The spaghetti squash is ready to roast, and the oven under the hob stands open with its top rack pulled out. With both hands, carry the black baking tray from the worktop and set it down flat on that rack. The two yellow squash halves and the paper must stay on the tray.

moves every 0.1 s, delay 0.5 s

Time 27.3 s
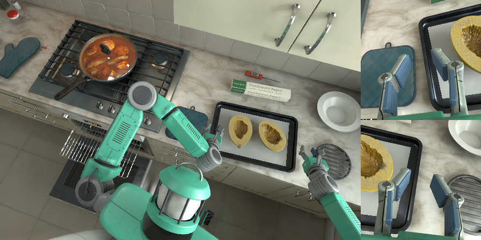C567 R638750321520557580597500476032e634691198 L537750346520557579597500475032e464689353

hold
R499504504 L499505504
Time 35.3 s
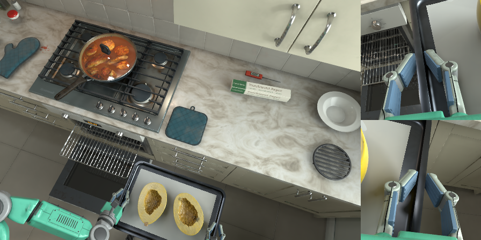C567 R532768246527558577594501466014e581708159 L434768280527557577594500467014e348694261

B500565499
B500568499
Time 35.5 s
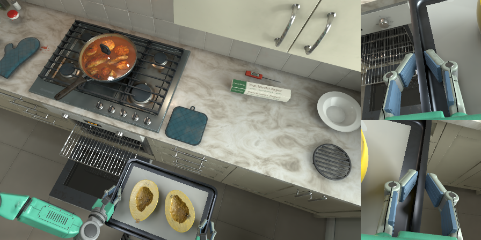C567 R522768249527558577594501466014e572708162 L424768284527557577594500467014e338694264

B500571499
B500572500
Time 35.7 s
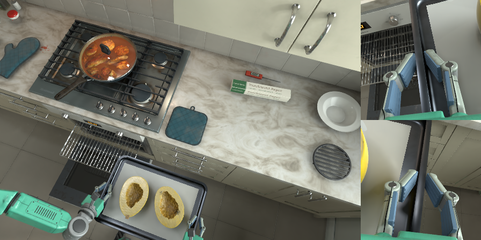C567 R511768253527558577594501466014e560708166 L413768287527558577594500467014e327694268

B500573500
B500573499
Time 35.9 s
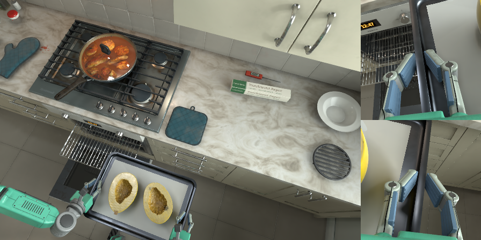C567 R499768257527558577594501466014e548708170 L401768292527558577594500467014e315694273

B500572499
B500570499
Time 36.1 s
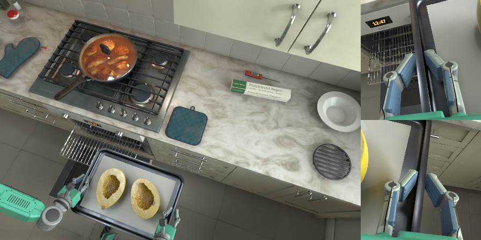C567 R484768262527558577594501466014e533708174 L386768297527558577594500467014e301694278

B500568499
B500565499
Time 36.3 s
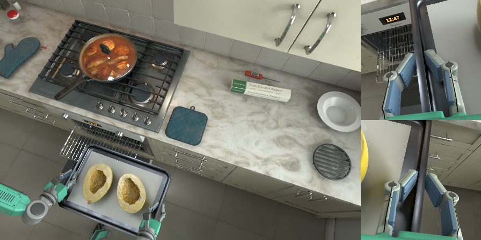C567 R469768268527558577594501466014e519708179 L371768302527558577594500467014e286694283

B500561500
B500556500
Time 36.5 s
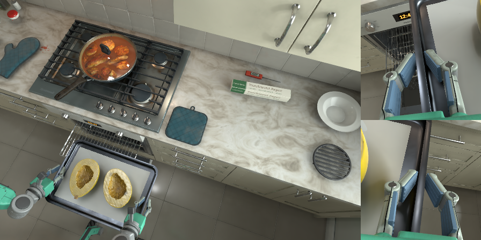C567 R455768272528558577594501466014e504708184 L357768307528558577594500467014e272694289

B500551499
R500497497501499499500 B500545499
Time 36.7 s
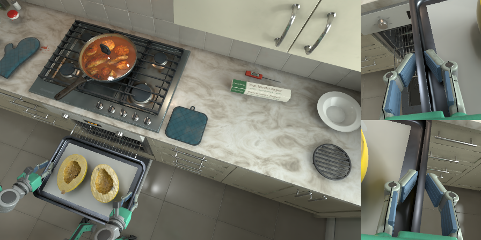C567 R441768277528558577594501466014e491708188 L343768312528558577594500466014e259694294

B500538500
B500531500
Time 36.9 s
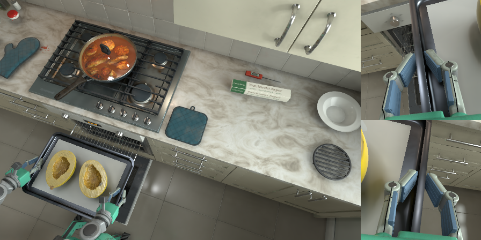C567 R429768282528558577594501465014e478708192 L331768317528558577594500466014e247694298

B500524500
B500517500
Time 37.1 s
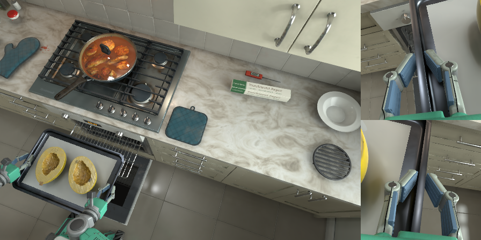C567 R416768286528558577594501465014e467708196 L318768321528557577594499466014e236694302

B500510500
hold
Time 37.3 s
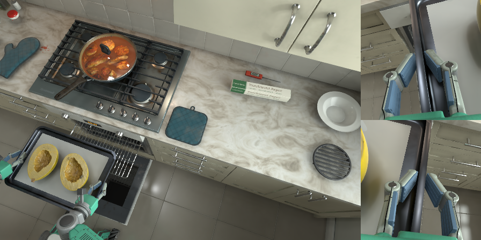C567 R409768288528557577594501465014e460708198 L312768324528557577594499466014e228694305

hold
hold
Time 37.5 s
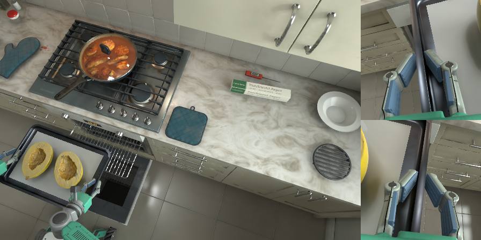C567 R405768290528557577594501465014e455708200 L307768325528557577594500466014e223694307

hold
hold
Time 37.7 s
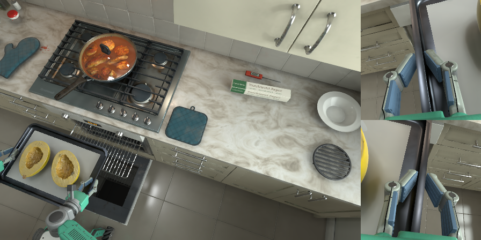C567 R402768291528557577594501465014e452708201 L305768326528557577594500466014e221694308

hold
R498497498500500500500 L498498498500500500500
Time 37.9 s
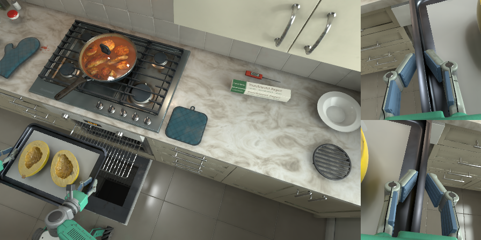C567 R403768291528557577594501465014e452708201 L305768326528557577594500466014e221694308

R499501498e500504500 L499501498e501504500
R499506498e500509501 L499506498e501510500
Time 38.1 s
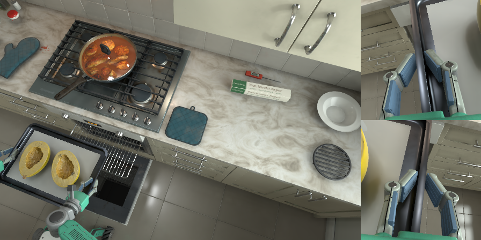C567 R403768290528557577594501465014e452708201 L306768326528557577594500466014e221694308

R499511498e499515502 L499511498e500515500
R498515499e499519502 L498516499e500519500
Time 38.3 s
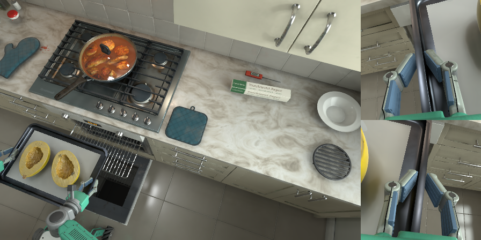C567 R403768290528557577594501465014e452708201 L305768326528557577594500466014e221694308

R498520499e499522503 L498520499e501522500
R498522498e499523503 L498523498e502524501
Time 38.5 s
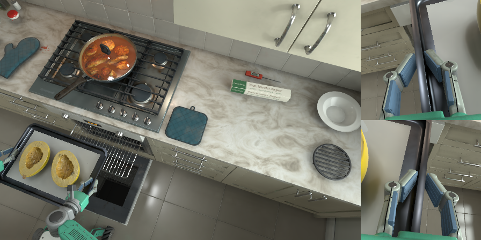C567 R403769290527558577594502465013e452709201 L305769326528558577594500466014e221695308

R498520498e499521502 L499520498e502522501
R499517498500499498500e499520502 L499517498e501520500
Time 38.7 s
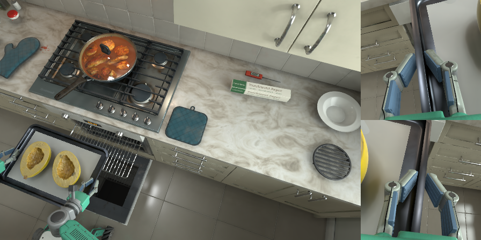C567 R403772290527558577594502465013e452712201 L305772326528558577594500466014e221698308

R498516498e499520501 L499516498e500520500
R498517498e499521501 L498517498e500521500
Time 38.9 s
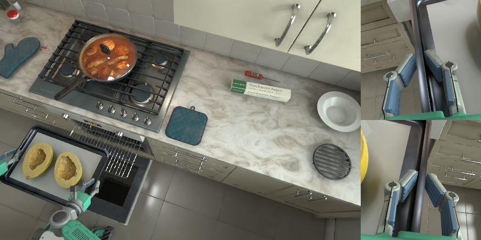C567 R403777290527558577594502465013e452717201 L305777326528558577594500466014e221703308

R498518499e499521502 L498518499e500521500
R499517499e499520501 L499517499e500520500
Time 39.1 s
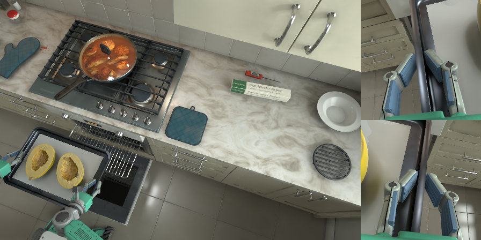C567 R403782290528558577594502465013e452722201 L305783326528558577594500466014e221708308

R499517498e500520501 L499518498e500521500
R498518498e499520501 L499518498e501521500
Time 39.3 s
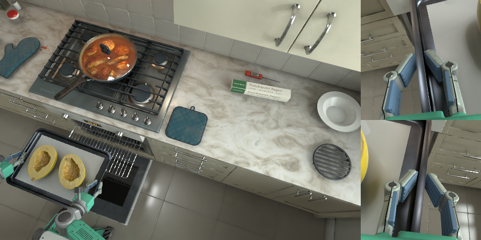C567 R403787290528558577594501465014e452726201 L305787326528558577594500467014e221712308

R498519498e499522502 L498519498e500522500
R498519499e500522501 L498519499501501500500e500522500
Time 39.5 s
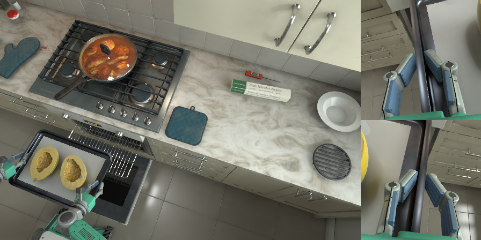C567 R403791290528558577594501465014e452731202 L305791326527558577594500467014e221717308

R499516499e500520501 L499516499e500520500
R499514499e500517501 L499514499e500518500
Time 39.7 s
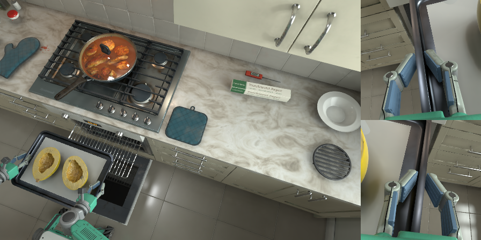C567 R403796290528558577594501465014e452735201 L305796326528558577594500467014e221722308

R498513498e499516501 L498513498e500517500
R498512498e499516501 L498513498e500516500
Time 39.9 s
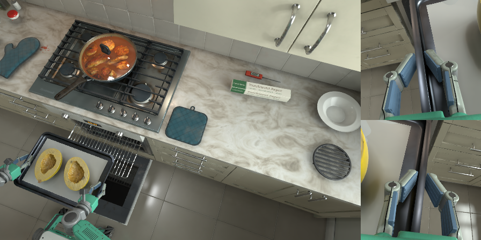C567 R403801290528558577594501465014e452740202 L305801326528558577594500466014e221726308

R498513499e499516501 L498514498e501517500
R499514499e499516501 L499514499e501517500
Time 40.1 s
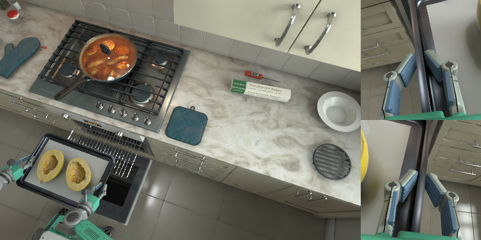C567 R403805290528558577594501465014e452745202 L305805326528558577594500466014e221731308

R499514499e500517501 L499514499e501517500
R499512498e500516500 L499512499e501515500
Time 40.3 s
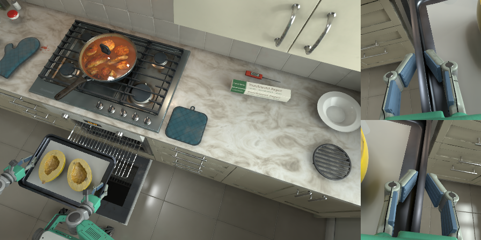C567 R403809290528558577594501465014e452748202 L305809326528558577594500466014e221734308

R498510498e500514501 L499511498e500515499
R498511498e499515500 L498511498e499516499
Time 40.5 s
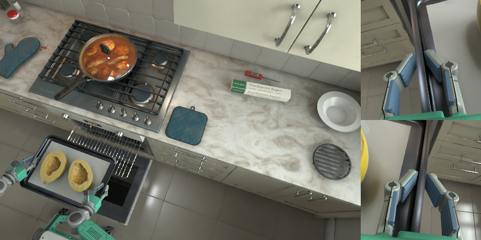C567 R403812290528558577594501465014e452752202 L305812326528558577594500466014e221738308

R498509499e500515500 L498510498e499515499
R499505499e500510500 L499505499e500510499
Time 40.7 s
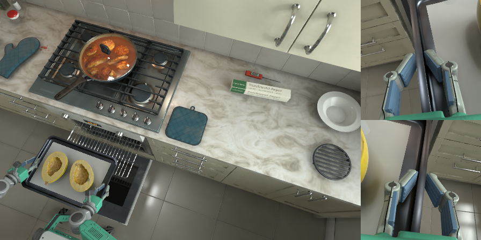C567 R403816290528558577594501465014e452756202 L305816326528558577594500466014e221742308

hold
hold
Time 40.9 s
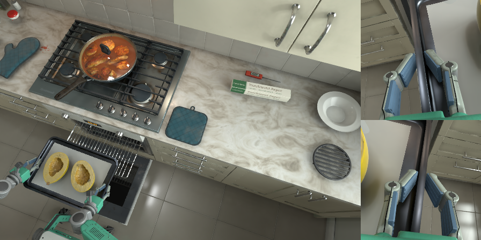C567 R403820290528558577594501465014e452759202 L305820326528558577594500466014e221745308

hold
hold
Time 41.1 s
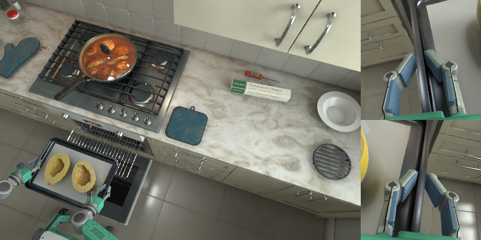C567 R403822290528558577594501465014e452762201 L305822326528558577594500466014e221748308

hold
R499504501 L499504501
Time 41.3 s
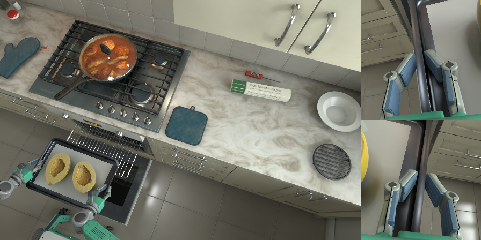C567 R403823290528558577594501465014e452763201 L305823326528558577594500466014e221749308

R500512505 L500513505
R501522511 L501523510
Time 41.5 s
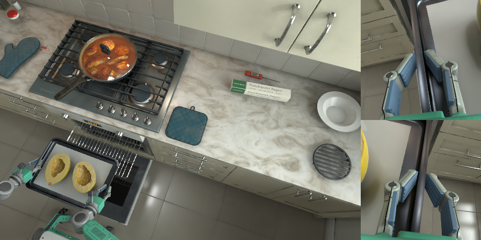C567 R403823290528558577594501465014e452763201 L305823326528558577594500466014e221749308

R502528516 L502529514
R504533522500499499500 L503533519501500500500
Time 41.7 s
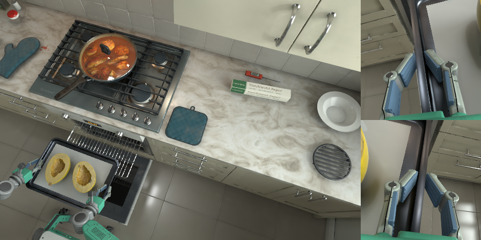C567 R403823290528558577594501465014e452763201 L305823326528558577594500466014e221749308

R506534527 L505534524
R507532532500498499500 L507533529501499501500
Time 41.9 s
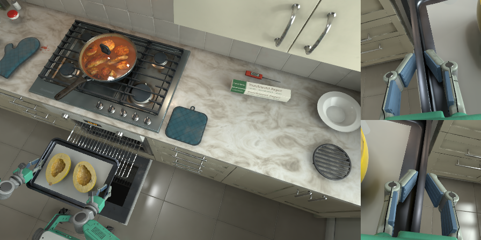C567 R403826291528558577594501465014e452765203 L306826327528558577594500466014e221751308

R509528535 L508529532
R510524538 L510523535
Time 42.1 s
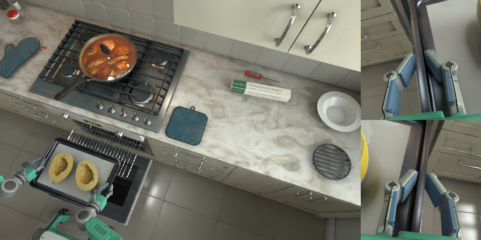C567 R404833295528558577594501465014e451768206 L306833330528557577594499466014e223756309

R511519540501499499500 L510520537
R512515542 L512516540500500500500
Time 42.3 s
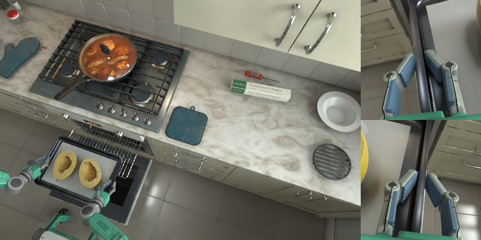C567 R406841301527558577594501466013e449771210 L308841336528557577594499467014e225762310

R513512544 L513513543
R514510545 L514510545501500500500
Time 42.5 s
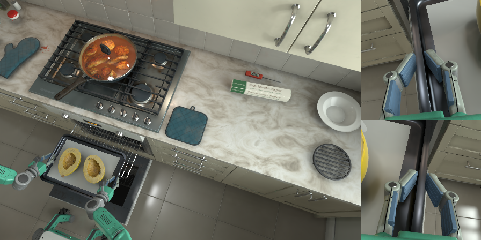C567 R408849309526558577594501467013e446775215 L310849343527557577595500468014e228767311

R514508544 L513508544
R513506541 L512506541
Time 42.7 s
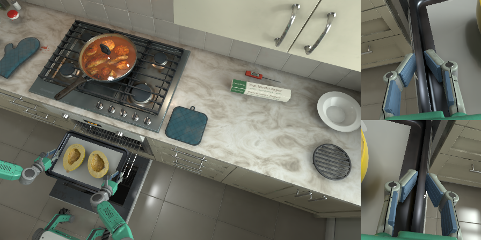C567 R411854318526558577595501467013e443778220 L312854351526557578595500468014e231771311

R511505536 L511506536
R509505527 L508506528
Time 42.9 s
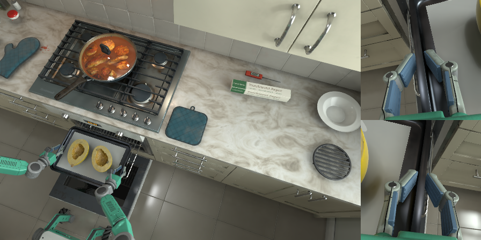C567 R414858328526558577595502468013e439780226 L315858361526558577595500468014e234774311

R506506519 L506506520
R503505512 L503505512
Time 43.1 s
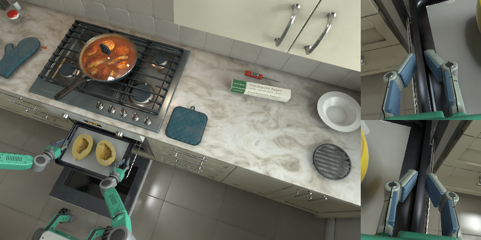C567 R417862338525558577595502468013e434783231 L319862371526558577595500468014e239778310

R502505507 L501505506
R500504502 L500503502
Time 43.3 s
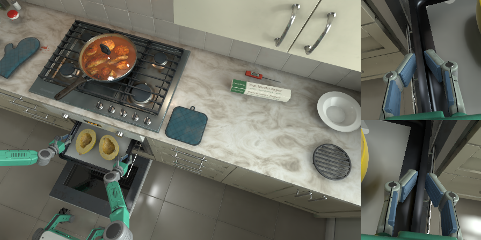C567 R420864346525558577595501468013e429785236 L321864379526558577595499468014e244781309

R500501500 L500502500
hold
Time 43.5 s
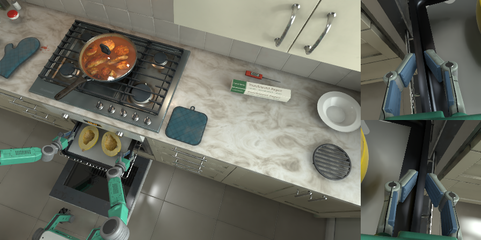C567 R422867351526558577595502468013e425788239 L323867384526558577595500468014e248785308

R499499498
hold
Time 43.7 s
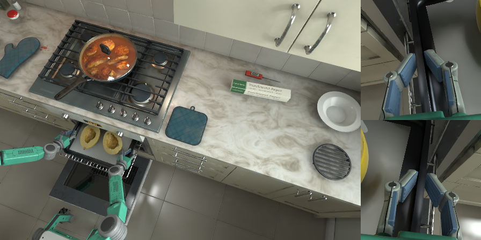C567 R422870353526558578595501468013e422790240 L324870386526558577595500468014e250787307

hold
R499496499 L499497499
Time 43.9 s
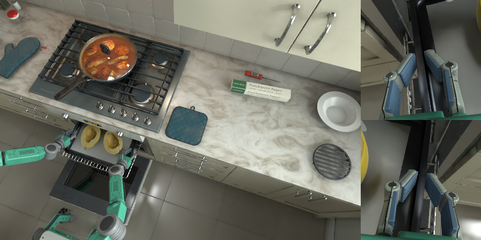C567 R422870353526557578595501467013e422791241 L324870386526557578595500469014e251788307

hold
hold
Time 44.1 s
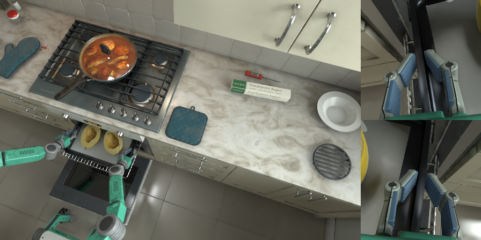C567 R422870353526557578595501467013e422791241 L324870386526557578595500468014e251788307

hold
R500498499500500500518 L499498499500500500518
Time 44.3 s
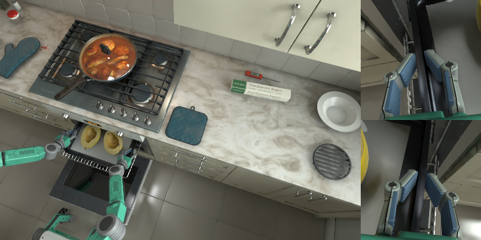C567 R422870353526557578595501467013e422791241 L324870386526557578595500468014e251788307

hold
hold
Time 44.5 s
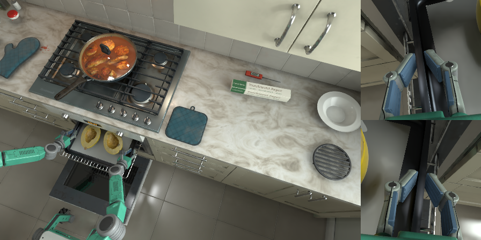C567 R422870353526557578595501467013e422791241 L324870386526557578595500469014e251788307

hold
hold
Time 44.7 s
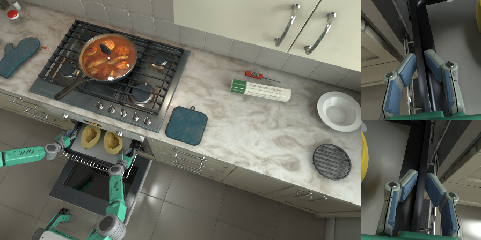C567 R422870353526557578595501467013e422791241 L324870386526557578595500469014e251788307

hold
hold
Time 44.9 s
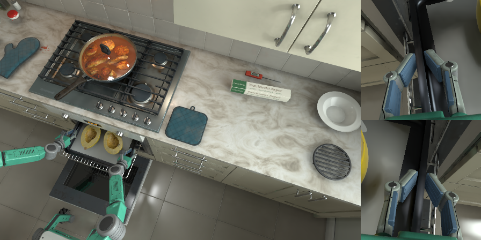C567 R422870353526557578594502467013e421791241 L324870386526557578595499469019e251788307

R499498499
hold
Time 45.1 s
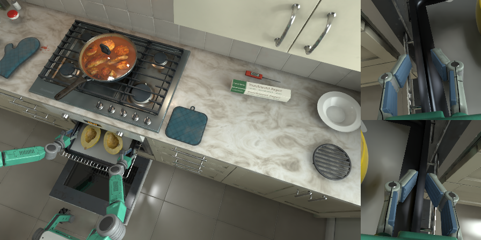C567 R422870353526557578594502467013e421791241 L324870386526557578595500469032e251788307

hold
R499496498 L499496498
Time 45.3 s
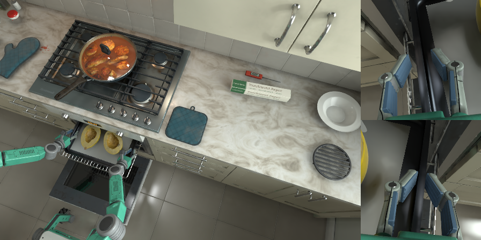C567 R422870353526557578594502467015e421791241 L324870386526557578595500469032e251788307

R498491495 L499492496
R498484490 L497484492
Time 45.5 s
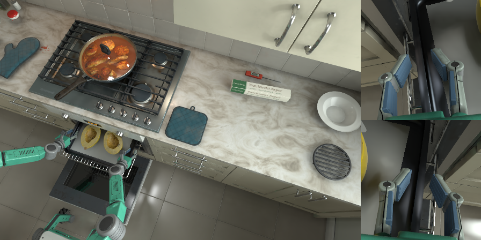C567 R422870353526557578594502467032e421791241 L324870386526557578595500469032e251788307

R496476485 L495476486
R493469479500500499503 L492470478500500500503
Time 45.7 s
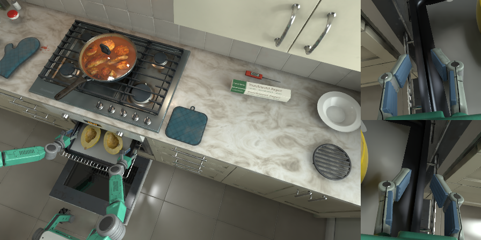C567 R422870353526557578594501467032e421791241 L324870386526557578595500469032e251788307

R489465470 L490466470
R487465463500500500538 L487465463500500500537
